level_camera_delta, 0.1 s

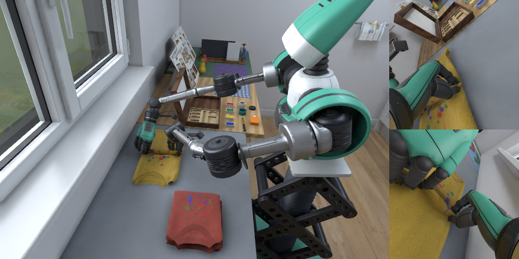R -195 763 947, -26 97 -3, -1 -3 -100, 2, tips 15 35 125, 21 52 126, 8 52 127, -13 47 122, -28 49 109. L -41 764 945, -3 100 2, -3 2 -100, 2, tips 14 -34 125, 21 -51 126, 5 -51 126, -13 -48 122, -28 -49 110. Base. Camera 783, 2 56 83, 100 -4 0

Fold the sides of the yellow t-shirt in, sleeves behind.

R502492501500500500498t504538481i498477489m496487492r500501500l500500500 L501490499500500500498t505462482i498522490m500511494r500501499l500500500 B500500500
